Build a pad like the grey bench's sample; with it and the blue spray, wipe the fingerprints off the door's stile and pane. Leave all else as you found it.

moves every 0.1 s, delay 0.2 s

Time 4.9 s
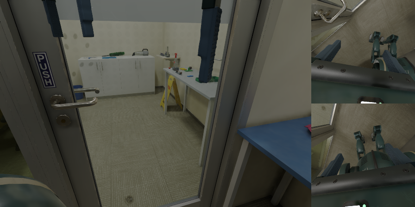C524 R526512286500600500585500447110e570476228 L451500342500600501585500447110e419481285 E533524

hold
B501499503
B505498510
B510496521
B516494532
B521493541
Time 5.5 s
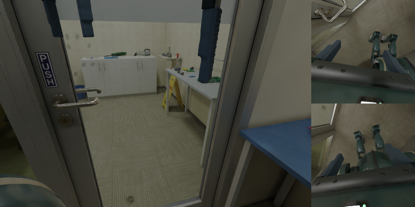C524 R526512286500600500585500447110e570476227 L451500342501600501585500447110e419481285 E533524

B525492550
B529490558
B532489564
B535488570
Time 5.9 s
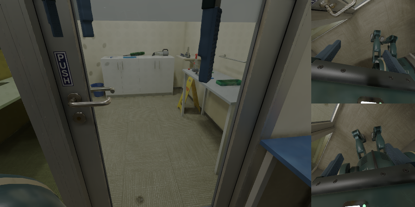C524 R526512286500600500585500447110e569476225 L451500342501600501585500447110e419481286 E533524

B537488575
B538488578
B539488578
B539487578
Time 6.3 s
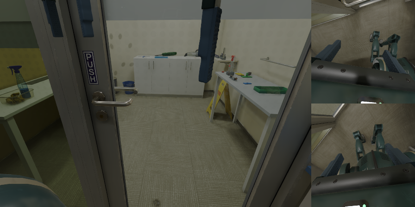C524 R526512286500600500585500447110e568476224 L451500342501600501585500447110e419481286 E533524

B538487577
B537488574
B535489571
B532489565
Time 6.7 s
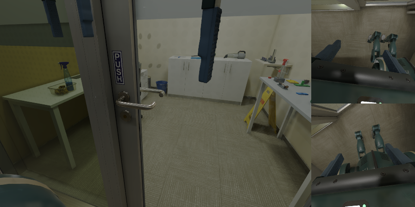C524 R526512286500600500585500447110e568476224 L451500342501600501585500447110e419481286 E533524

B528490558
B525491550
B521493542
B516494532
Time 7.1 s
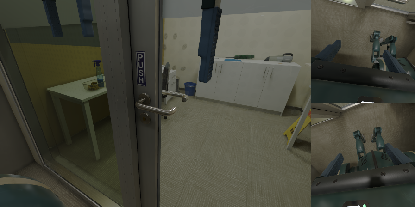C524 R526512286500600500585500447110e569476226 L451500342501600501585500447110e419481286 E533524

B511496522
B505498511
hold
hold
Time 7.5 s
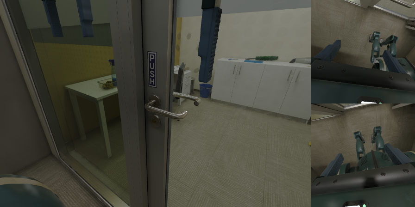C524 R526512286500600500585500447110e570476227 L451500342500600501585500447110e419481285 E533524

hold
hold
hold
R500497500e500497500 L500497500e500497500
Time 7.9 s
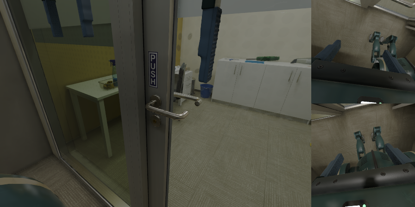C524 R526512286500600500585500447110e570476228 L451500342500600501585500447110e419481285 E533524

R500491500e500491500 L500491500e500491500
R500485500e500485500 L500485500e500485500
R500480500e500481500 L500480500e500481500
R500476500e499479501 L500476500e502478501
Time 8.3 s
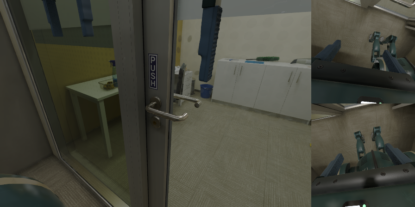C524 R526512286500600500585500447110e570477228 L451500342500600501585500447110e419482285 E533524

R500475500e499479501 L500474500e503478501
R500478500e499479500 L500477500e501479500
R500480500e500479500 L500480500e500480500
R500480500e500480500 L500481500e499480500
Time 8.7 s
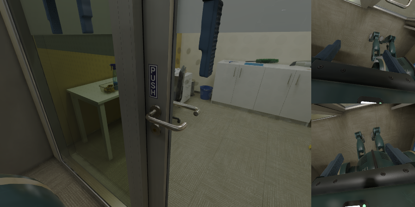C524 R526511286500600500585500447110e570477228 L451498342501600501585500447110e420481285 E533524

R500479500e500480500 L500480500e500480500
R500479500e500480500 L500479500e500480500
R500480500e500479500 L500480500e500479500
R500480500e500479500 L500480500e499480500
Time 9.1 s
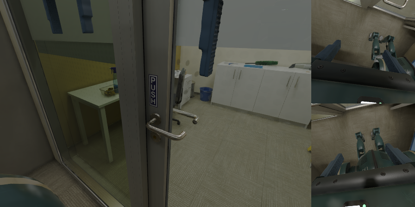C524 R526510286500600500585500447110e569477228 L451498342501600501585500447110e420481285 E533524

R500479500e500479500 L500480500e500480500
R500480500e501480500 L500481500e499480500
R500481500e501480500 L500480500e499480500
R500480500e500479500 L500479500e500479500
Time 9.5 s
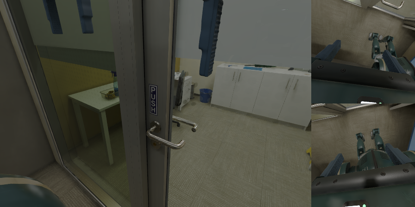C524 R526510286500600500585500447110e569477228 L451498342500600501585500447110e420481285 E533524

R500480500e500479499 L500480500e499479499
R500484500e501479499 L500485500e497480499
R500491500e502485499 L499491500e497486499
R500497500 L500496500
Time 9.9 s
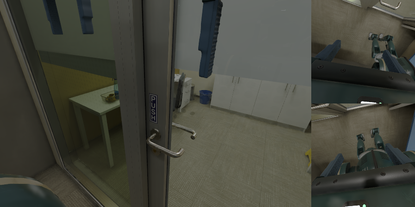C524 R526511286500600500585500447110e569477228 L451499342500600501585500447110e420482285 E533524

hold
hold
L500499500
hold
